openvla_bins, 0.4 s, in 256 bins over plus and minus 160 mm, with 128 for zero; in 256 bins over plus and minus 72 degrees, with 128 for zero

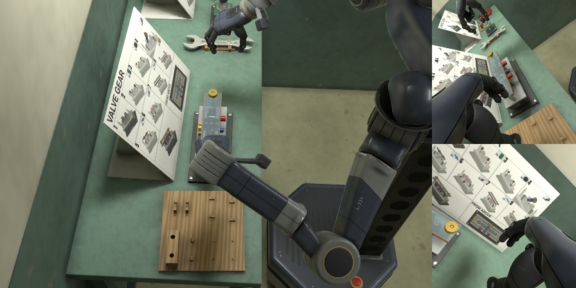R 32 -273 1396, 0 56 83, -100 -4 3, 59, tips 15 10 124, 24 84 126, 6 84 125, -10 40 66, -22 39 60. L 9 57 1173, 0 56 83, -2 83 -56, 60, tips 15 -9 124, 24 -84 125, 6 -84 125, -10 -40 66, -21 -39 59. Base. Camera 1217, 0 -56 -83

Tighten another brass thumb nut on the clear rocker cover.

done
